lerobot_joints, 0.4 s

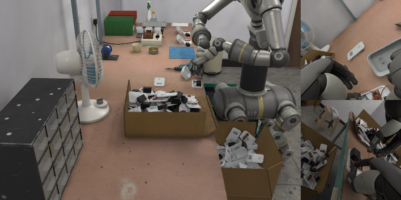R joints 60 15 -97 97 -158 40 -144, 418 159 752, 5 12 -99, 40 91 13, 0, tips 28 66 79, 24 93 102, 4 33 53, -8 32 50, -18 31 46. L joints 0 42 -17 129 6 -66 46, 460 240 815, 10 1 -99, -99 -9 -10, 14, tips 13 -26 105, 20 -53 105, 5 -53 105, -9 -34 55, -19 -34 49. Torso joints 236. Camera 791 1845 1533, -4 -88 -48, -100 5 -1
{"right_j1.pos": 59.8, "right_j2.pos": 15.2, "right_j3.pos": -96.6, "right_j4.pos": 97.4, "right_j5.pos": -158.1, "right_j6.pos": 40.3, "right_j7.pos": -144.3, "right_grip.pos": 0, "right_thumb_x.pos": 27.6, "right_thumb_y.pos": 65.5, "right_thumb_z.pos": 79.4, "right_index_x.pos": 24.0, "right_index_y.pos": 92.6, "right_index_z.pos": 101.6, "right_middle_x.pos": 4.2, "right_middle_y.pos": 33.4, "right_middle_z.pos": 53.4, "right_ring_x.pos": -8.0, "right_ring_y.pos": 31.6, "right_ring_z.pos": 49.7, "right_little_x.pos": -18.5, "right_little_y.pos": 31.3, "right_little_z.pos": 45.9, "left_j1.pos": -0.1, "left_j2.pos": 42.4, "left_j3.pos": -16.8, "left_j4.pos": 128.8, "left_j5.pos": 5.7, "left_j6.pos": -66.3, "left_j7.pos": 45.7, "left_grip.pos": 17, "left_thumb_x.pos": 12.7, "left_thumb_y.pos": -26.3, "left_thumb_z.pos": 104.9, "left_index_x.pos": 19.8, "left_index_y.pos": -52.9, "left_index_z.pos": 105.2, "left_middle_x.pos": 5.1, "left_middle_y.pos": -52.9, "left_middle_z.pos": 105.5, "left_ring_x.pos": -8.6, "left_ring_y.pos": -33.7, "left_ring_z.pos": 55.1, "left_little_x.pos": -18.6, "left_little_y.pos": -33.9, "left_little_z.pos": 48.7, "t1.pos": 236.2}

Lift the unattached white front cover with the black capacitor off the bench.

{"right_j1.pos": 60.1, "right_j2.pos": 15.1, "right_j3.pos": -96.8, "right_j4.pos": 97.4, "right_j5.pos": -157.6, "right_j6.pos": 40.9, "right_j7.pos": -144.4, "right_grip.pos": 0, "right_thumb_x.pos": 27.6, "right_thumb_y.pos": 65.4, "right_thumb_z.pos": 79.4, "right_index_x.pos": 23.3, "right_index_y.pos": 87.6, "right_index_z.pos": 103.3, "right_middle_x.pos": 4.2, "right_middle_y.pos": 33.4, "right_middle_z.pos": 53.3, "right_ring_x.pos": -8.1, "right_ring_y.pos": 31.1, "right_ring_z.pos": 50.1, "right_little_x.pos": -18.0, "right_little_y.pos": 30.7, "right_little_z.pos": 46.7, "left_j1.pos": 0.1, "left_j2.pos": 42.7, "left_j3.pos": -16.5, "left_j4.pos": 129.2, "left_j5.pos": 6.2, "left_j6.pos": -66.7, "left_j7.pos": 45.6, "left_grip.pos": 17, "left_thumb_x.pos": 12.7, "left_thumb_y.pos": -26.8, "left_thumb_z.pos": 104.4, "left_index_x.pos": 19.8, "left_index_y.pos": -52.9, "left_index_z.pos": 105.2, "left_middle_x.pos": 5.1, "left_middle_y.pos": -53.0, "left_middle_z.pos": 105.5, "left_ring_x.pos": -8.6, "left_ring_y.pos": -33.7, "left_ring_z.pos": 55.1, "left_little_x.pos": -18.5, "left_little_y.pos": -34.0, "left_little_z.pos": 48.8, "t1.pos": 236.0}
